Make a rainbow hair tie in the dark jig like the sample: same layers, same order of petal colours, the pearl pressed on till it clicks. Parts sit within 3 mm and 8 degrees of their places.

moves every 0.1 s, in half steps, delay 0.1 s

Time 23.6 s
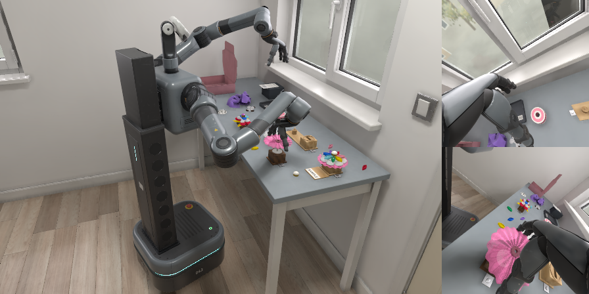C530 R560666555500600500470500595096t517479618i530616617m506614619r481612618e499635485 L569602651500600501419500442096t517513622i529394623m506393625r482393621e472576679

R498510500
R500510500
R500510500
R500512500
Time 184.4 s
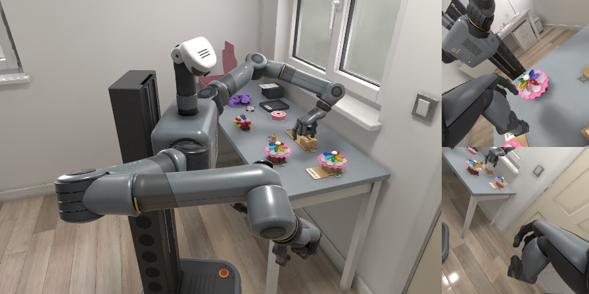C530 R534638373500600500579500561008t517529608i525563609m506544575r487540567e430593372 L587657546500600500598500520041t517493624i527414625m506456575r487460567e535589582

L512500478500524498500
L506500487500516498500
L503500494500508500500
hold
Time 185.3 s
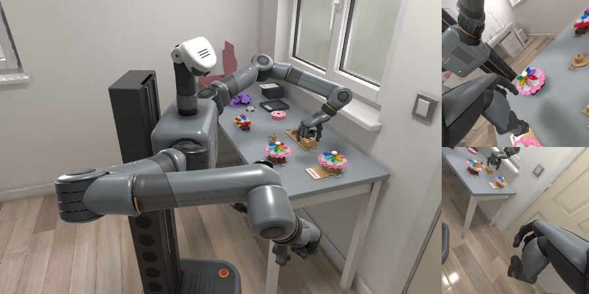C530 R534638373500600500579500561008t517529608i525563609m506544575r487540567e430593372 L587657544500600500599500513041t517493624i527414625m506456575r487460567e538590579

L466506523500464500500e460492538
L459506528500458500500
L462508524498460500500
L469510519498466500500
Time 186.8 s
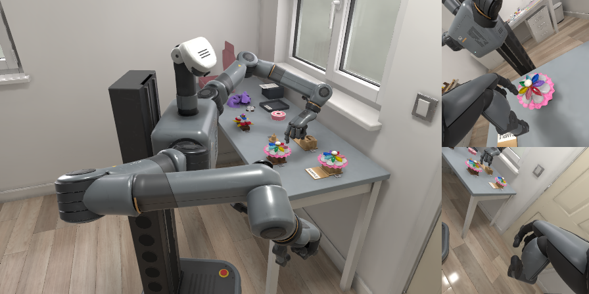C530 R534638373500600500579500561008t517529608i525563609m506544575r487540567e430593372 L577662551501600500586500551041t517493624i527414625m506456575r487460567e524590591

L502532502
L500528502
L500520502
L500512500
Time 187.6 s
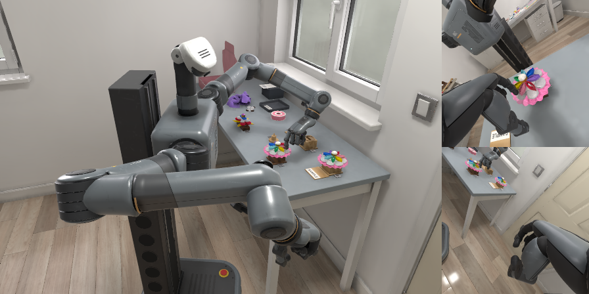C530 R534638373500600500579500561008t517529608i525563609m506544575r487540567e430593372 L577668552500600500586500551041t517493624i527414625m506456575r487460567e525592591

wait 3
L500500502
L499500504
L499500506
L499500506
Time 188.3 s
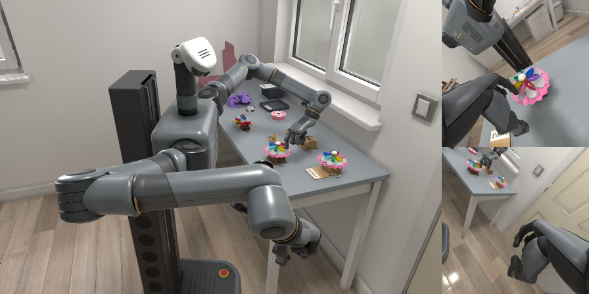C530 R534638373500600500579500561008t517529608i525563609m506544575r487540567e430593372 L577668552501600500586500551041t517493624i527414625m506456575r487460567e525592591

hold
hold
hold
hold
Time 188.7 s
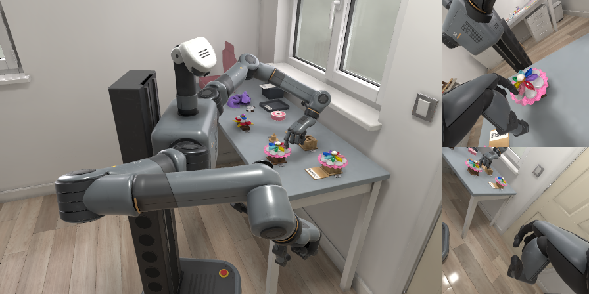C530 R534638373500600500579500561008t517529608i525563609m506544575r487540567e430593372 L577668553500600500586500551041t517493624i527414625m506456575r487460567e525592591

hold
hold
hold
L502500500
hold
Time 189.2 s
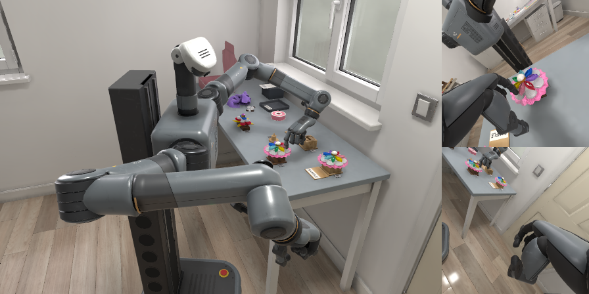C530 R534638373500600500579500561008t517529608i525563609m506544575r487540567e430593372 L577668553501600500586500551041t517493624i527414625m506456575r487460567e525592591

L500500502
hold
hold
hold
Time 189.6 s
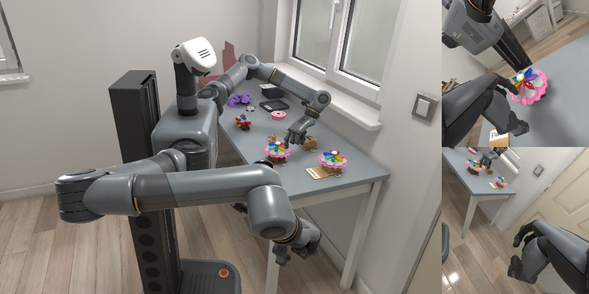C530 R534638373500600500579500561008t517529608i525563609m506544575r487540567e430593372 L577668553500600500586500551041t517493624i527414625m506456575r487460567e525592591

hold
hold
hold
hold
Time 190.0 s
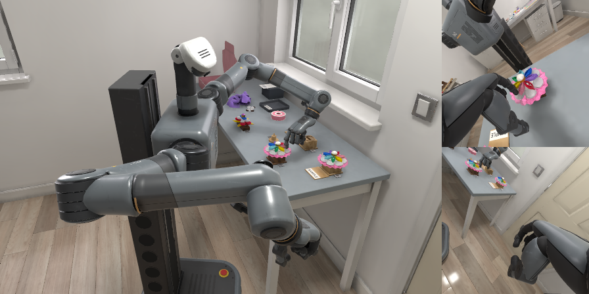C530 R534638373500600500579500561008t517529608i525563609m506544575r487540567e430593372 L577668553500600500586500551041t517493624i527414625m506456575r487460567e525592591

L500498498
L499498496
L499494494
L499490496
L501480496
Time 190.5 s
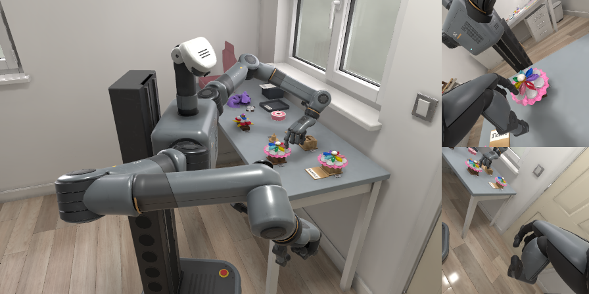C530 R534638373500600500579500561008t517529608i525563609m506544575r487540567e430593372 L577667552501600500586500551041t517493624i527414625m506456575r487460567e525591591

L500474498
L500472500
L500474500
L500482500
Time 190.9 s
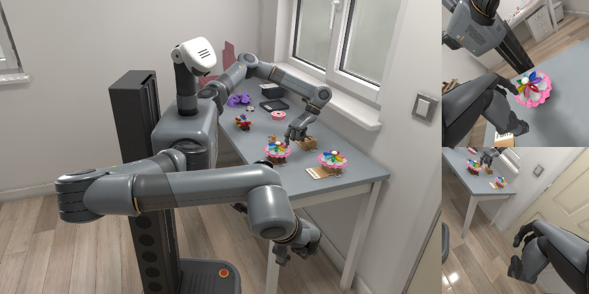C530 R534638373500600500579500561008t517529608i525563609m506544575r487540567e430593372 L577662552501600500586500551041t517493624i527414625m506456575r487460567e524590592

L500494500
hold
hold
L495494509500488500500
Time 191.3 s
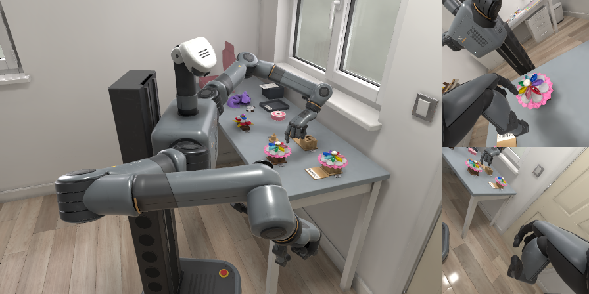C530 R534638373500600500579500561008t517529608i525563609m506544575r487540567e430593372 L577660552501600500586500551041t517493624i527414625m506456575r487460567e524590592

L489488521500476500500
L480488537500466500500
L474494549500460502500
L474502549500460502500
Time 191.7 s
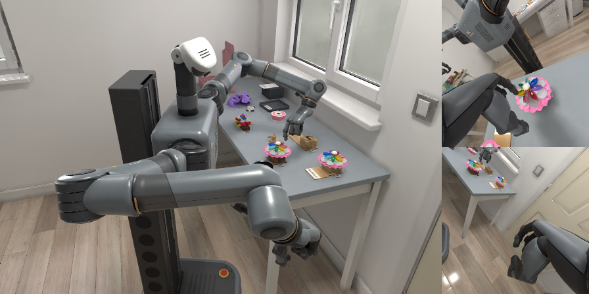C530 R534638373500600500579500561008t517529608i525563609m506544575r487540567e430593372 L573658559500600500572500570041t517493624i527414625m506456575r487460567e514590597

L480506537500466500500
L488508524500476500500
L492510513500484502500
hold
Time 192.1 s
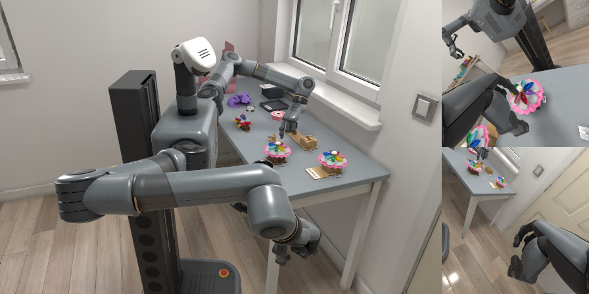C530 R534638373500600500579500561008t517529608i525563609m506544575r487540567e430593372 L570660565500600500556500583041t517493624i527414625m506456575r487460567e507591600

hold
hold
hold
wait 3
L500510500
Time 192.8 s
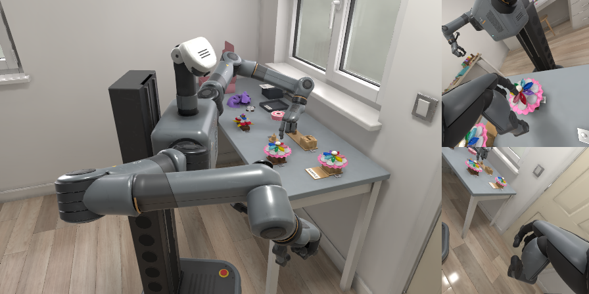C530 R534638373500600500579500561008t517529608i525563609m506544575r487540567e430593372 L570660565499600500556501583041t517493624i527414625m506456575r487460567e506591600

L500520502
L500520502
L500516500
L500510500
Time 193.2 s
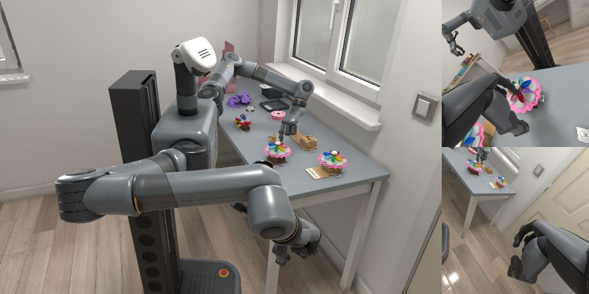C530 R534638373500600500579500561008t517529608i525563609m506544575r487540567e430593372 L570664565499600500556501583041t517493624i527414625m506456575r487460567e507592600

L498506500
hold
L500502500
hold
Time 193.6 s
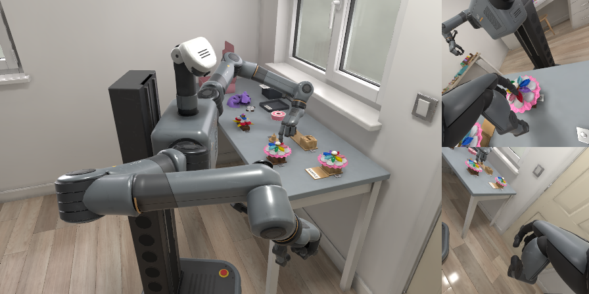C530 R534638373500600500579500561008t517529608i525563609m506544575r487540567e430593372 L570665565499600500556501583041t517493624i527414625m506456575r487460567e507592600

hold
hold
L500500500
L500502500
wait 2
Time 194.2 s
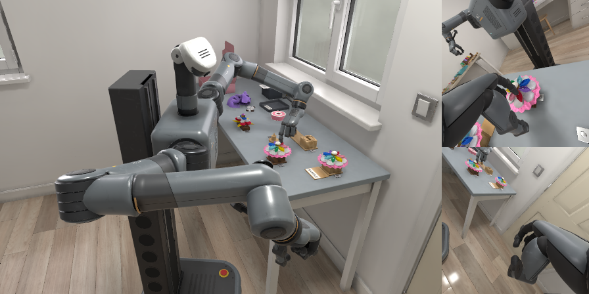C530 R534638373500600500579500561008t517529608i525563609m506544575r487540567e430593372 L570665565499600500556501583041t517493624i527414625m506456575r487460567e508592600

hold
L498500498
hold
hold
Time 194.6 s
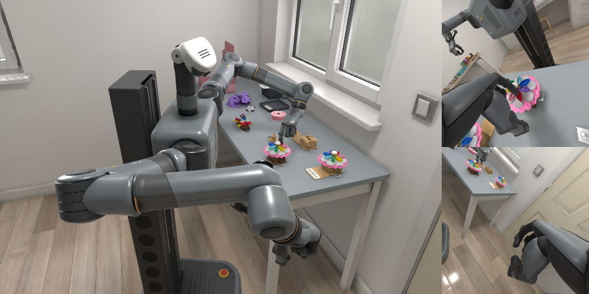C530 R534638373500600500579500561008t517529608i525563609m506544575r487540567e430593372 L570665565499600500556501583041t517493624i527414625m506456575r487460567e507592600

hold
hold
L502502500e500492498
L502504502
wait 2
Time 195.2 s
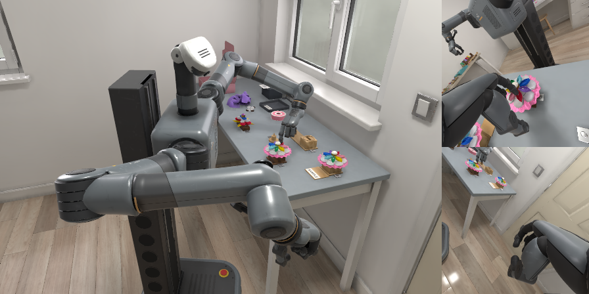C530 R534638373500600500579500561008t517529608i525563609m506544575r487540567e430592372 L570666565499600500556501583041t517493624i527414625m506456575r487460567e508591600

hold
hold
L498502500
L498500500
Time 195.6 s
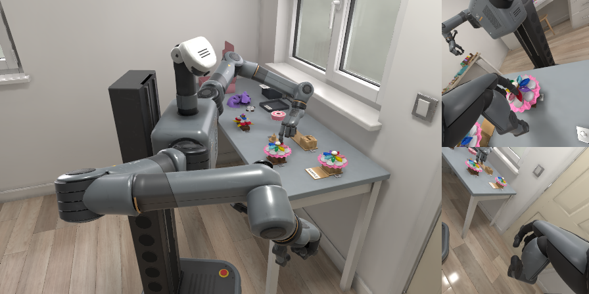C530 R534638373500600500579500561008t517529608i525563609m506544575r487540567e430592372 L570666565499600500556501583041t517493624i527414625m506456575r487460567e508591600

L498496500t500500499
hold
hold
hold
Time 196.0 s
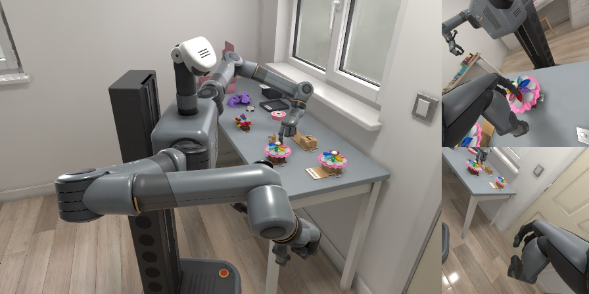C530 R534638373500600500579500561008t517529608i525563609m506544575r487540567e430592372 L570665565499600500556501583041t517493623i527414625m506456575r487460567e508591600

L502496500
L500492500
L500486500
L500480500
L506472501
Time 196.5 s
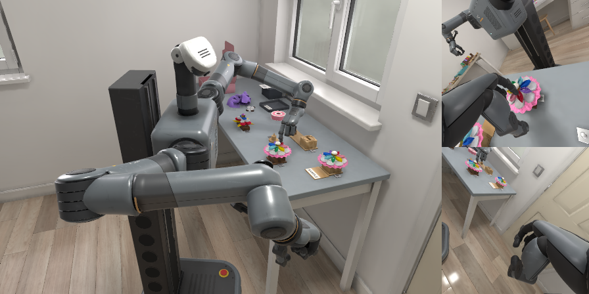C530 R534638373500600500579500561008t517529608i525563609m506544575r487540567e430592372 L570663565499600500556501583041t517493623i527414625m506456575r487460567e507591600

L516466504
L537470512
L556480519
L558492519
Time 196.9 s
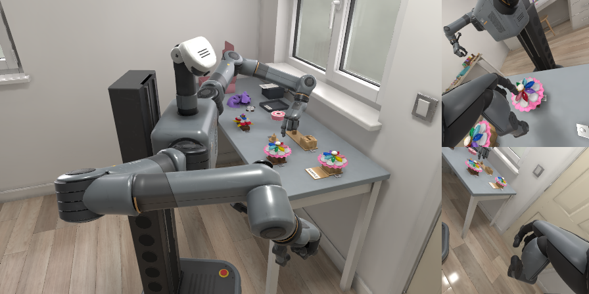C530 R534638373500600500579500561008t517529608i525563609m506544575r487540567e430592372 L575657567499600500556501583041t517493623i527414625m506456575r487460567e512590598

L550500518
L534502513
L521502507
L510500504
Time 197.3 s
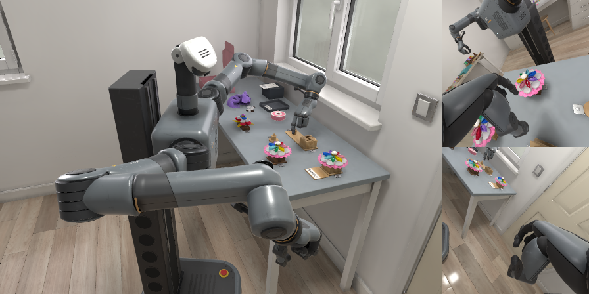C530 R534638373500600500579500561008t517529608i525563609m506544575r487540567e430592372 L585656570499600500556501583041t517493623i527414625m506456575r487460567e520591595

hold
L500500500
hold
hold
L484500501500492498500
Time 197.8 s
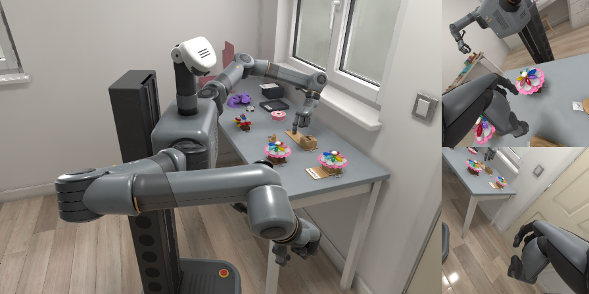C530 R534638373500600500579500561008t517529608i525563609m506544575r487540567e430592372 L586656570499600500556501583041t517493623i527414625m506456575r487460567e520592595

L463502504500484498500
L440502507500474500500
L424504508500468500500
L418506507500466500500
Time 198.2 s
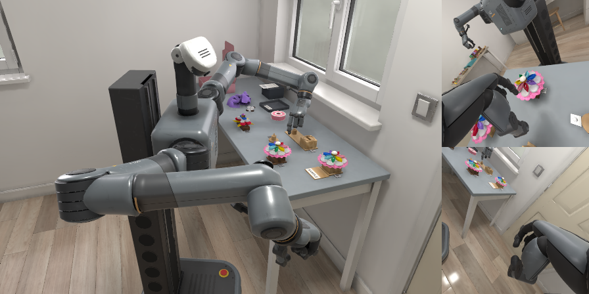C530 R534638373500600500579500561008t517529608i525563609m506544575r487540567e430592372 L574657572500600500541499591041t517493623i527414625m506456575r487460567e505591601

L418506505500466500500
L431508503500470500500
L447508504500478500500
L465508503498484502500e453514503
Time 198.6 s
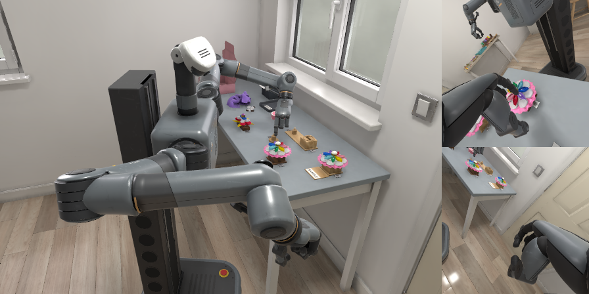C530 R534638373500600500579500561008t517529608i525563609m506544575r487540567e430592372 L559659573501600501520499598041t517493623i527414625m506456575r487460567e484593604

L479508503498490502500
L492506501
hold
hold
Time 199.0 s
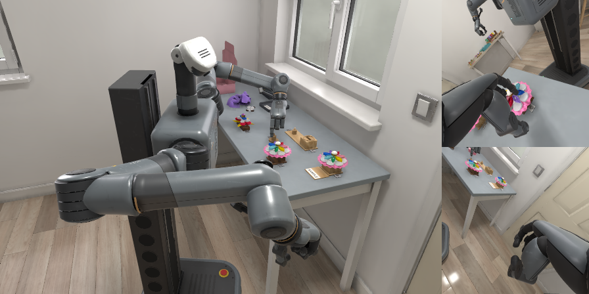C530 R534638373500600500579500561008t517529608i525563609m506544575r487540567e430593372 L557660573500600500515500599041t517493623i527414625m506456575r487460567e480595605

hold
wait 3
L500514500
L500528500
L500532500
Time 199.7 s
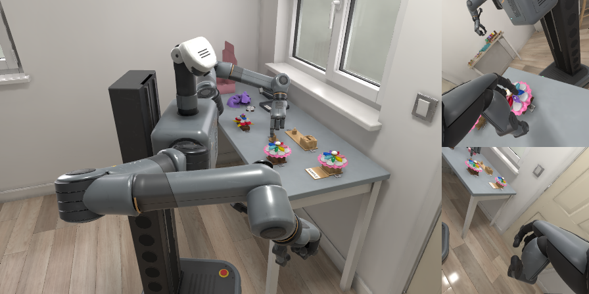C530 R534638373500600500579500561008t517529608i525563609m506544575r487540567e430593372 L557663573500600500516500599041t517493623i527414625m506456575r487460567e481595605

L500528500
L500520500
L500514500
L502506500
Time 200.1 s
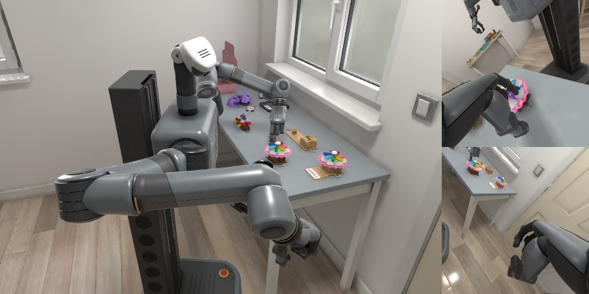C530 R534638373500600500579500561008t517529608i525563609m506544575r487540567e430593372 L557667573500600500516500599041t517493623i527414625m506456575r487460567e483595605

L504502501
hold
hold
hold
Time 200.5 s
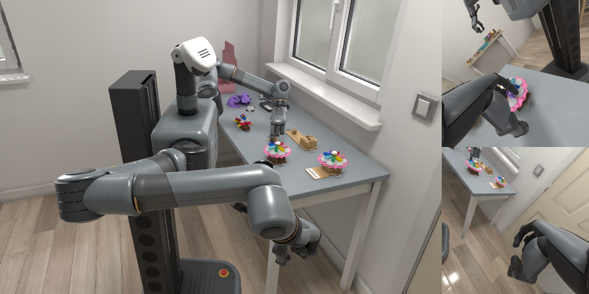C530 R534638373500600500579500561008t517529608i525563609m506544575r487540567e430593372 L557668573500600500516500599041t517493623i527414625m506456575r487460567e483594605

hold
hold
L502500500
hold
L504500501
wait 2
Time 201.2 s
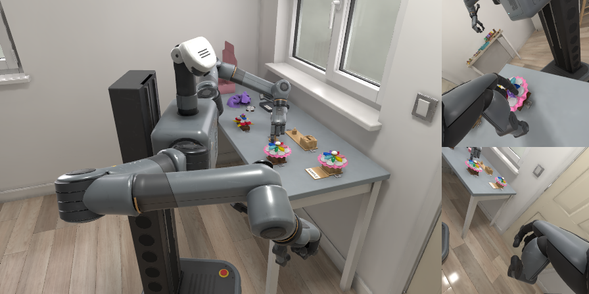C530 R534638373500600500579500561008t517529608i525563609m506544575r487540567e430593372 L558668573500600500516500599041t517493623i527414625m506456575r487460567e484594605

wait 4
L502500500
hold
L502500500
L502500500
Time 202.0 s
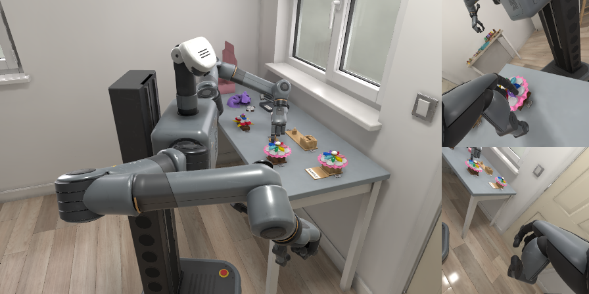C530 R534638373500600500579500561008t517529608i525563609m506544575r487540567e430593372 L558668573500600500516500599041t517493623i527414625m506456575r487460567e484594605

hold
hold
hold
hold
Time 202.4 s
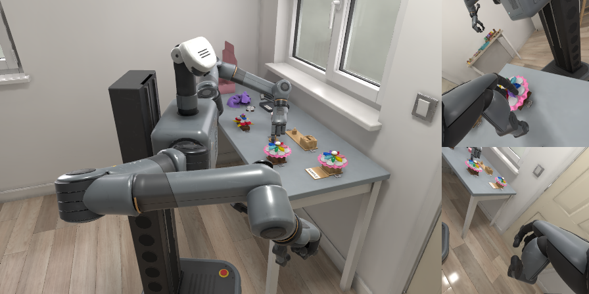C530 R534638373500600500579500561008t517529608i525563609m506544575r487540567e430593372 L559668573500600500516500599041t517493623i527414625m506456575r487460567e485594605

hold
hold
hold
hold
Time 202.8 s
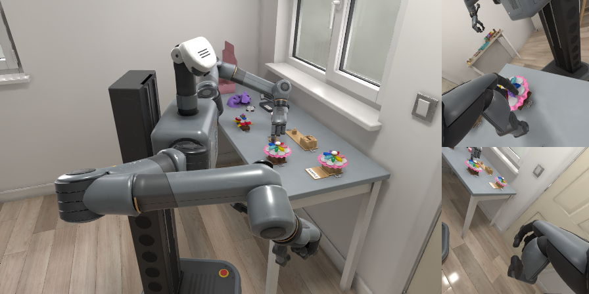C530 R534638373500600500579500561008t517529608i525563609m506544575r487540567e430593372 L559668573500600500516500599041t517493623i527414625m506456575r487460567e485594605

L498498500
L496498499
L496494499
L496490499
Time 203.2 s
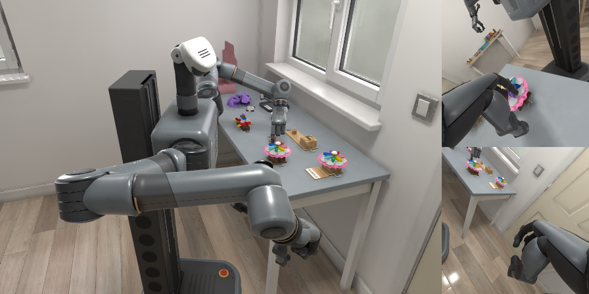C530 R534638373500600500579500561008t517529608i525563609m506544575r487540567e430593372 L558667573500600500516500599041t517493623i527414625m506456575r487460567e484594605

L496482499
L498474500
L500470498
L500474500
